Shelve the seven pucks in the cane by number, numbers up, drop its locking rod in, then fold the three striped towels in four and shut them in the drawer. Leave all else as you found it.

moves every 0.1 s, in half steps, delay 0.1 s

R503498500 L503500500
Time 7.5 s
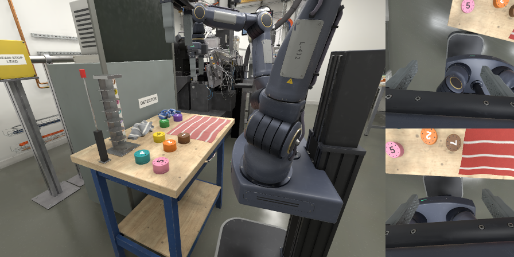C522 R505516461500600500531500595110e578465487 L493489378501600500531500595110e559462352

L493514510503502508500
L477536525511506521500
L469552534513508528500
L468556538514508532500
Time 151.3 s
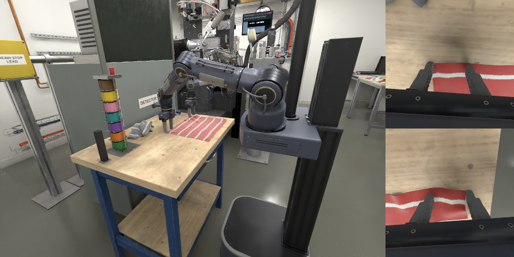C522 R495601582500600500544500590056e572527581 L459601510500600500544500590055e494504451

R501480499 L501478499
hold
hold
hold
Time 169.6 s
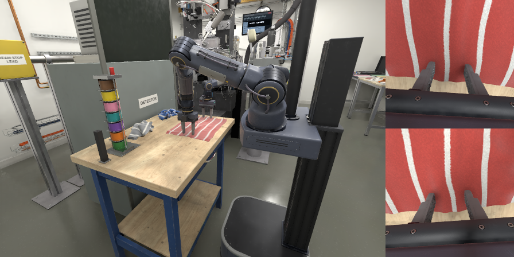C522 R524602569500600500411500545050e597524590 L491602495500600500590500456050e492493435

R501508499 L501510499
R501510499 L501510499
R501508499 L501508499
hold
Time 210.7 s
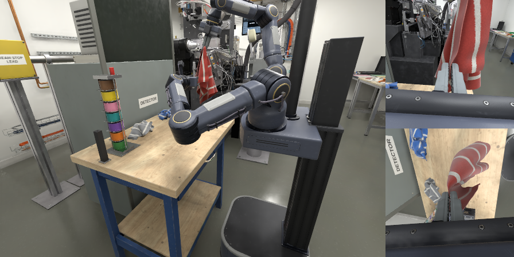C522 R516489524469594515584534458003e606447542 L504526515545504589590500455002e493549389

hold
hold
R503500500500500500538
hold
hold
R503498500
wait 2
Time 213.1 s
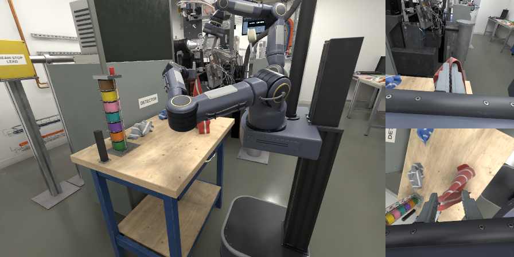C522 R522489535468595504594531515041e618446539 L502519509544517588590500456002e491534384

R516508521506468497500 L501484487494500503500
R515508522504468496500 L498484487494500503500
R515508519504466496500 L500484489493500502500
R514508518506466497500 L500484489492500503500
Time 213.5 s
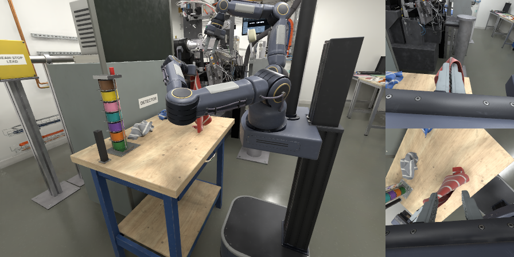C522 R525490540470595500589528536041e620446539 L502516507543521588590500456002e491530383

R514510518504468498500 L500484489493500505500
R515510516504468498500 L500484489494500503500e501484499
R512512516506468497500 L500484489494500503500
R512514514504466496500 L500484489494500503500
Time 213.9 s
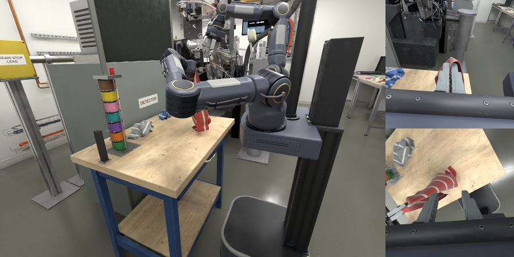C522 R527493544473596496576524561041e621446538 L501513504543527586590500456002e492523381

R512514514503466497500 L500484489493500505500
R511516515503468503500 L500482489493500505500
R508520512503470508500 L501482490493500505500
R505524510502474515500 L501484490493500502500
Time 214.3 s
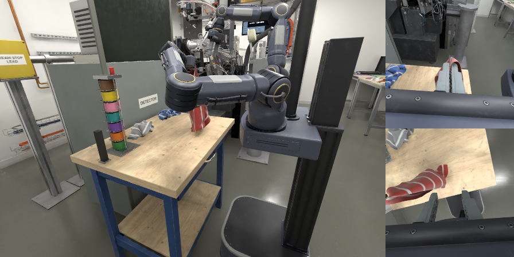C522 R529496547475596492560522577041e621446539 L500510502542532585590500456002e492518381

R505528510498476523504 L500482489493500502500
R502528507497478524500 L500482492493500505500
R500530506498478526500 L500482492493500505500
R497534503498478526500 L500482492494500503500
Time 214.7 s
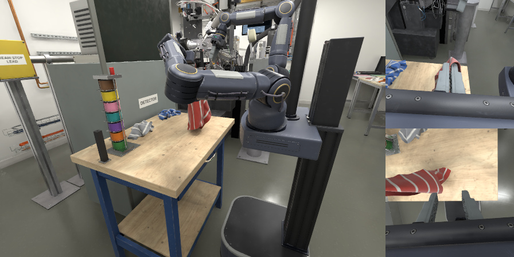C522 R529503549462591485539531587045e626444532 L500506500541538583590500456002e493511380

R497536500497478527500 L501482493494500503500
R497538497497478527500 L501482493494500503500
R498536496497478524500 L500480494494500503500
R497536497497478524503 L500480494
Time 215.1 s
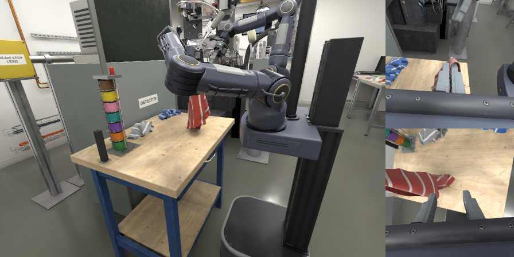C522 R528510549449583476520538590045e627444530 L500503498540542581590500456002e494508380

R497536497498478526500 L501480496496500502500
R497536494498478526500 L501480496
R498536496498476526500 L503480497497500503500
R498538496498476526497 L503480497496500502500
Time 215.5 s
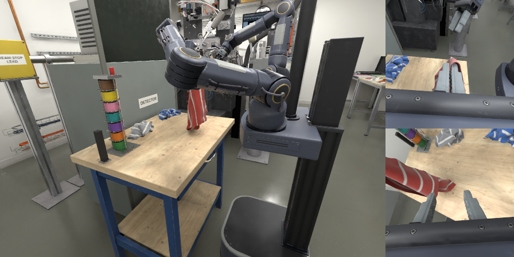C522 R527519548439571465497542591048e625445534 L499498497539545580590500456002e495503381

R498536496498478526500e487520553 L503480497496500502500
R498536496498478526500 L503480497
R500534497498478526500 L503480497497500503500
R500536494497478524500 L501480499496500502500
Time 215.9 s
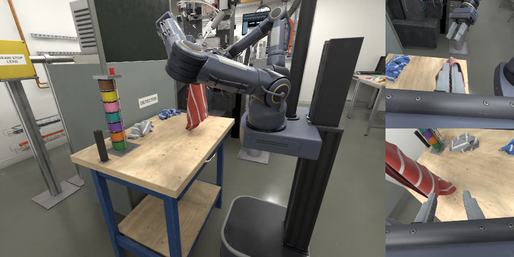C522 R526527548434559453473540588045e622449544 L499494497539548579590500456002e495499382

R500536494497478524500 L503480500496500502500e498490514
R500538494498478526500 L501480499e498492511
R500538494498478526503 L501478499499500501500
R501536496497478524500 L504480498496500502500
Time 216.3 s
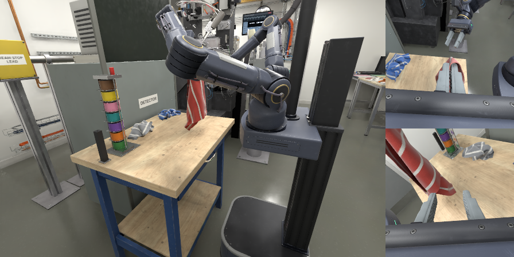C522 R525535547433544440452535580045e620458559 L499490497538550578590500456002e496496384

R501536496497476524500 L503480500496500502500
R503536494498476526500 L501480499497500503500
R503536494498478526504 L501480499497500503500
R503536494497478524500 L503480497497500500500
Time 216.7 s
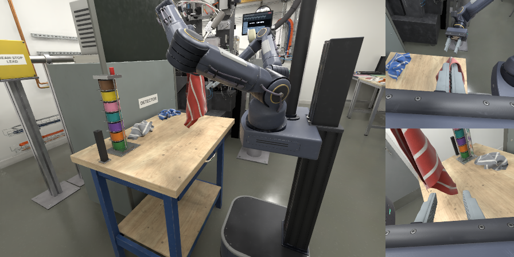C522 R525544546438531428433525569045e617472573 L499486497537553576590500456002e496492386

R501538496497478524500 L503480497497500500500
R501538496498478526500 L501478499496500502500
R503536494498478526500 L503480500
R504536496497478524500 L503480497497500503500
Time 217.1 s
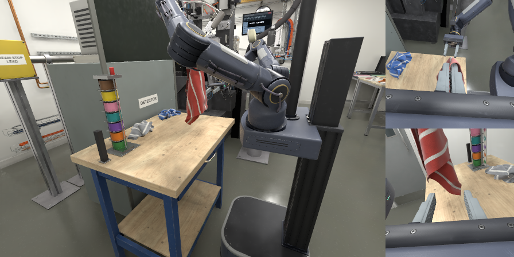C522 R525553545447516416417510554049e612492585 L499481497537556574590499456002e498487389

R504532496498480520505 L501482499497500503500
R503520497499488513500 L501488499
hold
hold
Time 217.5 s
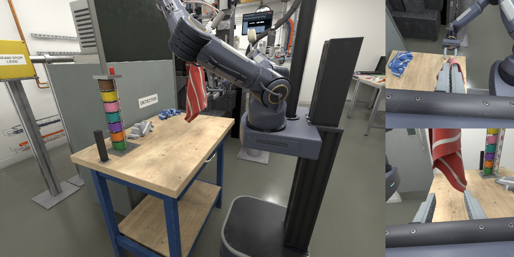C522 R526559545456509411410501544049e609501588 L499479497536558573590500456002e498485390

L503498497
R501498499500500500497
hold
hold
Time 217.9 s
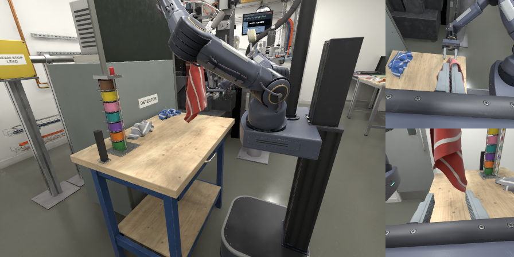C522 R526559545456509411410500544054e609501588 L499478497536557574590500456002e498485390

hold
hold
L501500496
hold
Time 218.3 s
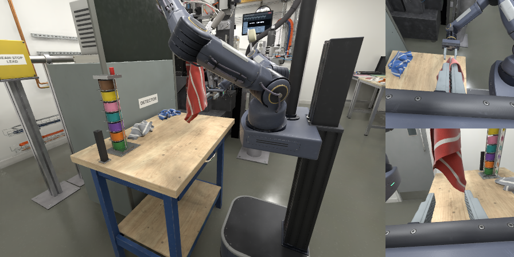C522 R526559545456509411410500544051e609501588 L499478497536557574590500456002e498485390

hold
hold
hold
hold
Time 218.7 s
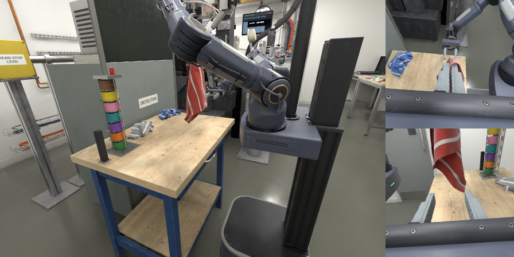C522 R526559545456509411410500544051e609501588 L499479497536557574590500456002e498485390

hold
hold
R504500469499500499497
R509500440497500497494
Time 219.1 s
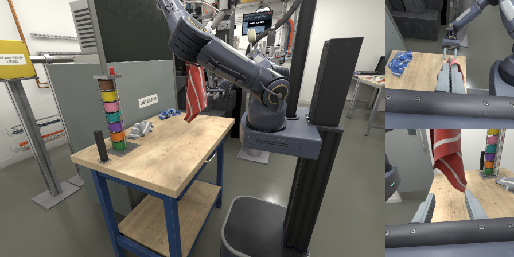C522 R526559542456508411410501544051e609501588 L499479497536557574590500456002e498485390

R510500430496500496500
R510500433494502497494
R510500433494502497500
R510500430496500496500
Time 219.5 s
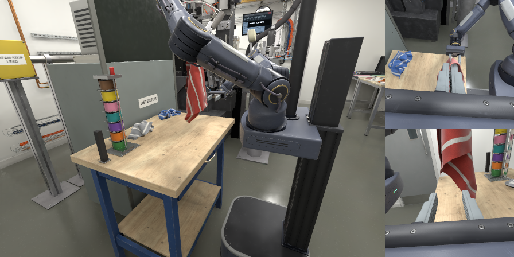C522 R528559529455506411411504545042e610501588 L499479497536557574590500456002e498485390

R510498430496500496500
R510498436494500497500
R507500460
R502500486499500499503
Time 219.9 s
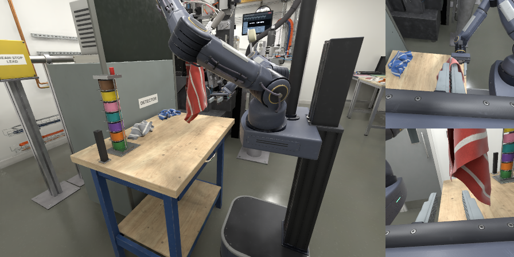C522 R529559515456503410411508545042e609503589 L499479497536557574590500456002e498485390

hold
hold
hold
R503498500501500501495
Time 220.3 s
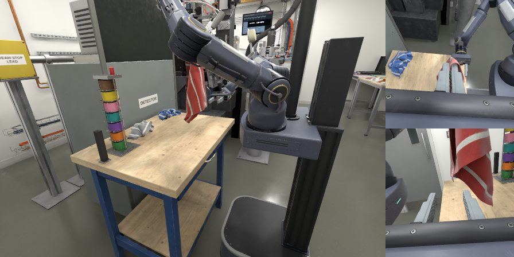C522 R529559515456503410411509545045e609504589 L499479497536557574590500456002e498486390

hold
hold
R501500499500500500505
hold
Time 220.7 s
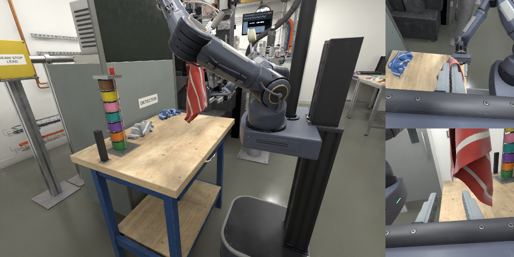C522 R529559515456504411411508545040e609504589 L499479497536557574590500456002e498486390

hold
hold
hold
R500500497
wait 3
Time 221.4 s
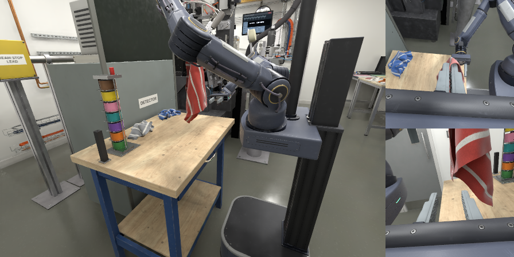C522 R529559515456504411411508545040e609504589 L499479497536557574590500456002e498485390

R492498485500494503494
R482500470503488506487
R477500463503486506500
R479500464502486507481
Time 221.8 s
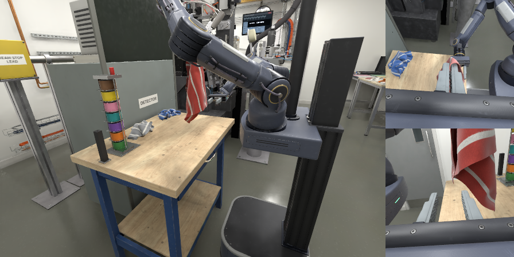C522 R526560511461504408408506539038e604506589 L499479497536557574590500456002e498485390

R481500464503486508500e447510492
R481500464503488506500
R485500470502492504500
R490500475
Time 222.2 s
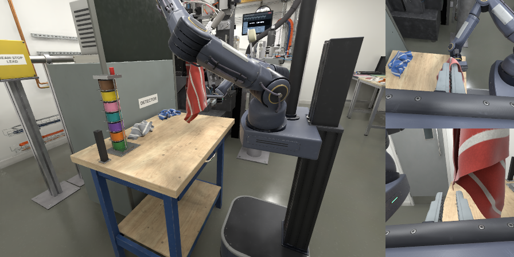C522 R521560503470503405405501530021e592509588 L499479496536557574590500456002e498485389

R495500479
R498500479500500500503
R498500479
R495500479
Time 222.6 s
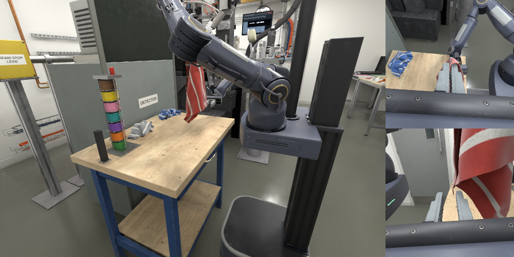C522 R520560499471503404404500530021e590510587 L499479497536557574590500456002e498485389

R495498479
R495498479500500500496 L501498499
R495500479
R496500480
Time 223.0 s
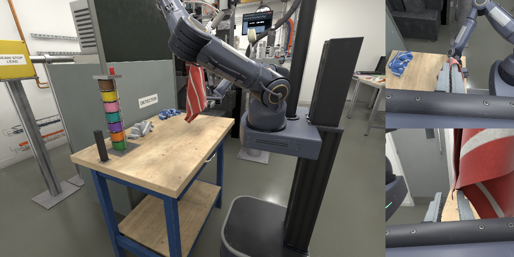C522 R519560494471503404404500529024e588512587 L499479496536557574590500456002e498485389

R500500489501500501506
hold
R501498499
hold
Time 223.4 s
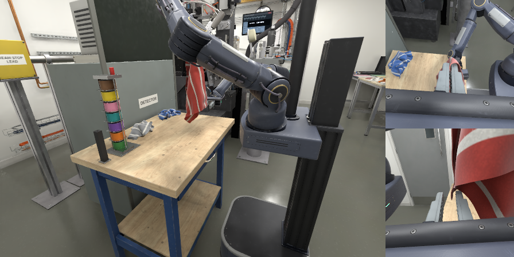C522 R518560492471503404404500529020e586513587 L499479496536557574590500456002e498485390

hold
hold
R507500498
R511500497
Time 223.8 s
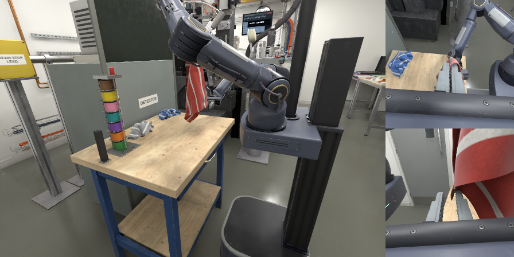C522 R518560492471503404404500529020e587513587 L499479496536557574590500456002e498485390

R513500495
R513500495
R508498494
R504496493
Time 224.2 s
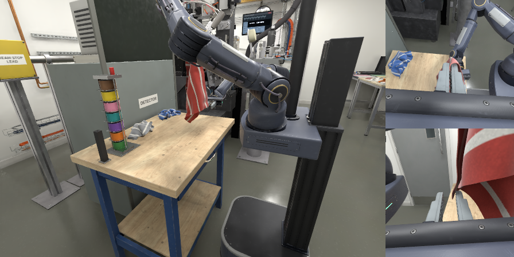C522 R520560491471503404404500529020e588513587 L499479496536557574590500456002e498485390

R501496490
R501496490
hold
R503498497
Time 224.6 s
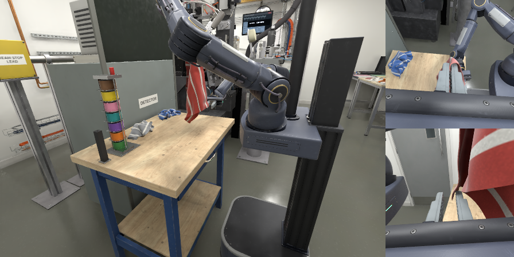C522 R520560490471503404404500529020e587513587 L499479496536557574590500456002e498485390

hold
hold
hold
hold
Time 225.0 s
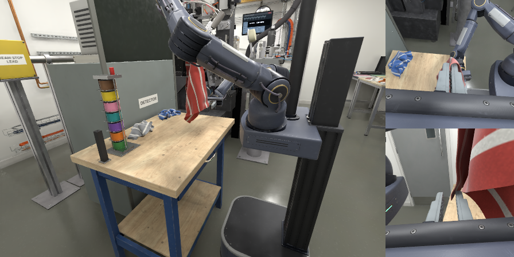C522 R520560490471503404404500529020e587513587 L499479496536557574590500456002e498485390

hold
hold
hold
hold
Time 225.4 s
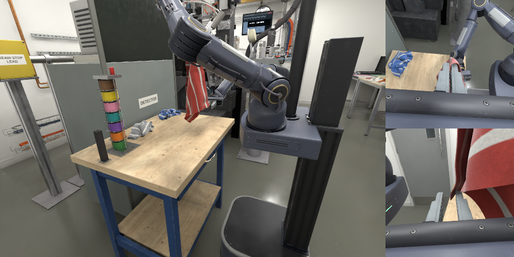C522 R520560490471503404404500529020e587513587 L499479496536557574590500456002e498485390

hold
hold
hold
hold
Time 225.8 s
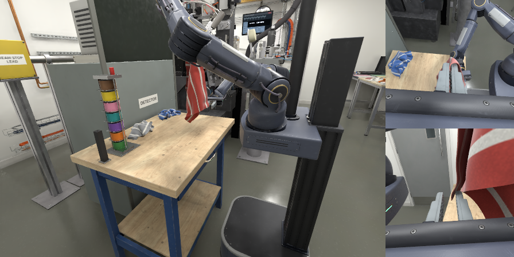C522 R520560490471503404404500529020e587513587 L499479496536557574590500456002e498485390

hold
hold
hold
R496498496500500500496
R493498493500500500490
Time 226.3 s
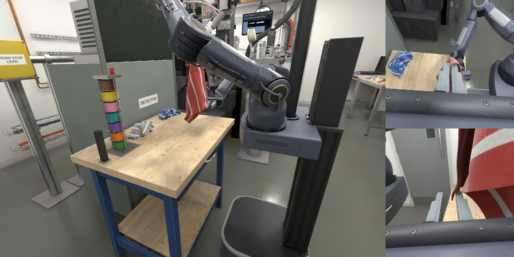C522 R520560490471503404404500529020e587513587 L499479496536557574590500456002e498485390

R491500492
R493500493500500500480
R494500495
R496500496
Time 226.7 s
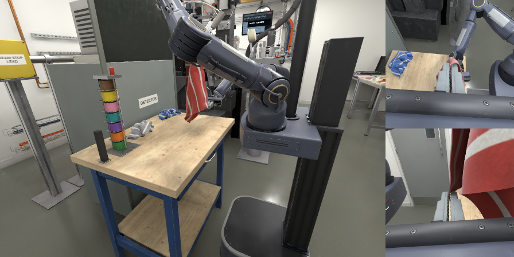C522 R518560488471503404404500529002e585514586 L499479496536557574590500456002e498485390

hold
hold
R501498499
hold
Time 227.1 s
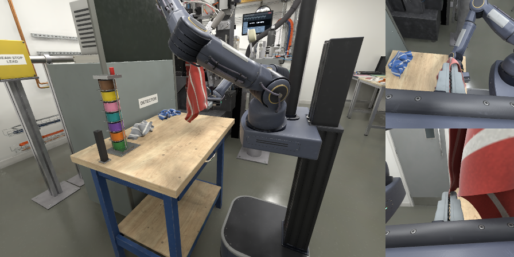C522 R517560488471503404404500529002e584514586 L499479496536557574590500456002e498485390

hold
hold
R511492518503504497500
R520484537506506497500
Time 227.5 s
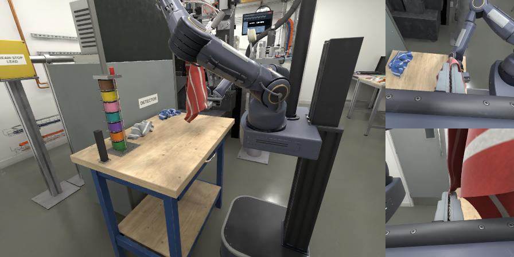C522 R518560488470504405404500530002e584514586 L499479496536557574590500456002e498485390

R525482544507506498500
R523482543504506498500
R523480543504508498500e542454498
R523480543506508497500e541450494
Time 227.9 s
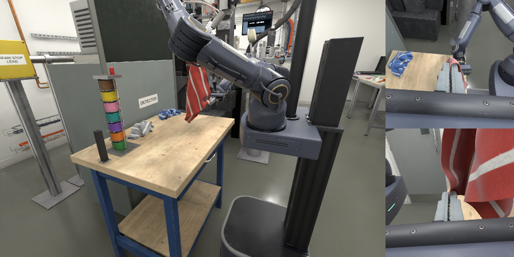C522 R523556499465509407407500536002e596503587 L499479497536557574590500456002e498486390

R523482543506506497500
R522482542504506498500
R522482542506506500500
R523482540507506498500
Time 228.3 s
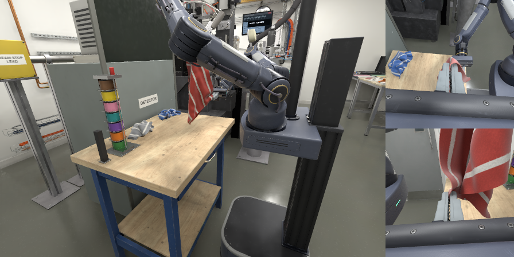C522 R527552508461513409408501540002e604495586 L499479497536557574590500456002e498485390

R523480543506508497500
R520482540504506498500
R514488523503504500500
R506496508
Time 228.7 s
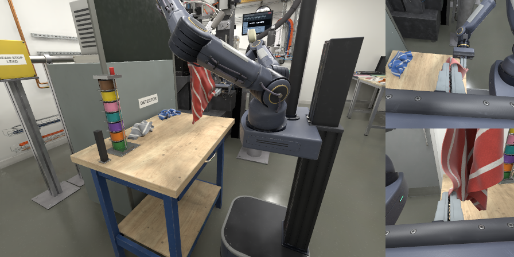C522 R531549517457518412410500544002e612486583 L499479497536557574590500456002e498486390

hold
hold
R506484514512500492500 L503518481492500503500
R511470526526500486500 L506538464485500508500
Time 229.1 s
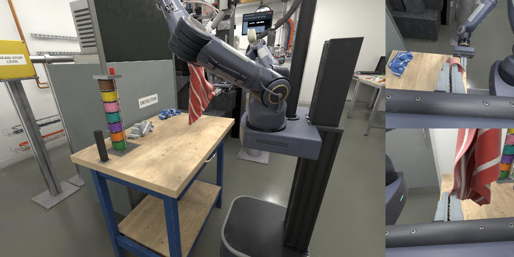C522 R531548517457518412410501544002e613486582 L499479496536558573590500456002e498485390

R515462530532500486500 L507544454483500509500
R515464530532500486500 L507544457481502509500e510500480
R514464532530500485500 L504546460481502509500
R514466532529500486500 L504544463482500508500
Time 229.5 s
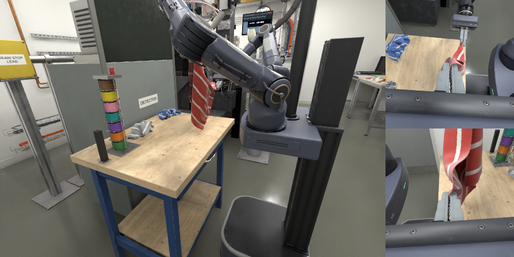C522 R535540525461546421410500545002e618462564 L500490487531571563590500456002e502485383

R514464532530500485500 L505544459481500509500
R516464533530500485500 L505544459481500509500
R516464533530500485500 L505544459481500509500
R516466533530500485500 L505544459481500509500
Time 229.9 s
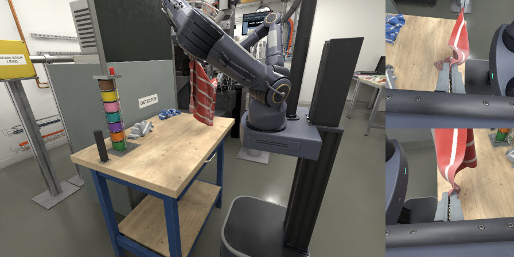C522 R537533532466565432411500545002e620454553 L500499479527580554590500456002e505483379

R514466532530500485500 L505544462483500509500
R514464532530500485500 L505546462483500509500e512500481
R514464532530498485500 L505544459481500509500
R514466532530498485500 L505542459481500509500
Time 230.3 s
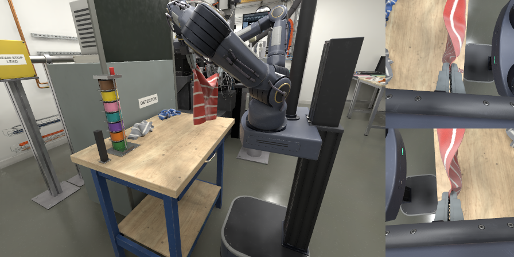C522 R540526539475582449411500545002e622448543 L501509470521588543590500456002e508483374

R516466533530500485500 L505544462482500508500
R515468530529500486500 L506542464483500509500
R511480518518500492500 L505524477489500506500
L502506491
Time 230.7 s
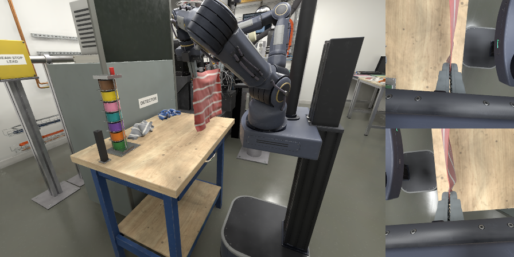C522 R543519546484594468410500544002e623446538 L502518463515594531590500456002e512481371

R501500501501500499500
hold
hold
R504498498
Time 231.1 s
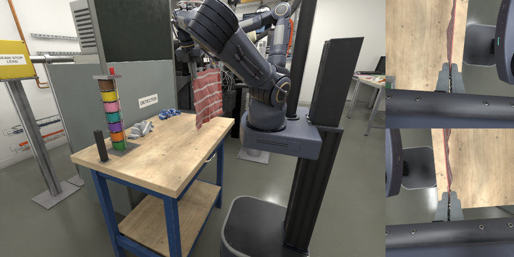C522 R543519546486594470410501544002e623446538 L501518462515594530590500456002e512480371

hold
L503500497
R522506491 L521506489499500501500
R549514477504500498500 L549514477496500502500
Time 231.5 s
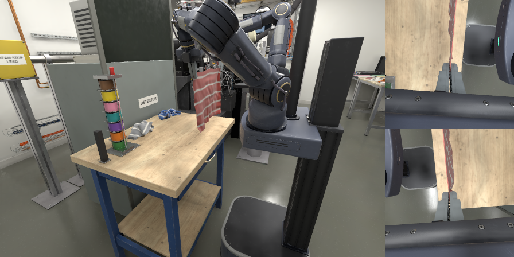C522 R544519546486594470410501544002e624445536 L503519462515594530590500456002e513480370

R567516469507500498500 L566518466494500503500e528500469
R569518466507500498500 L571520464494500503500
R567524469506500497500 L565524467493500502500
R562528470507500495500 L561528472493502502500
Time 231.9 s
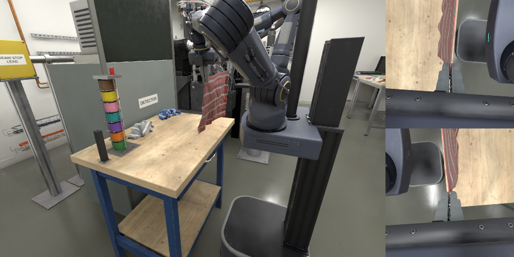C522 R559524539487596474410500545002e631442518 L517524454512596526590500456002e520480363

R550542478507500495500 L547542478493502502500
R531560487506500497500 L530560485493500502500
R508570497503500497500 L508570497494500503500
R496576504503500497500 L497574503494500503500
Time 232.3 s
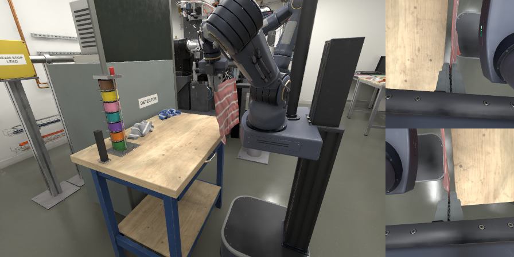C522 R565534535489597478410500544002e633442513 L524534451511597522590500456002e522481361

R485570511504500498500 L483568509
R474564514504500498500 L472564515497500503500
R461552519504500498500 L461554519496500502500
R454544523503500497500 L454544523496500499500e455520532
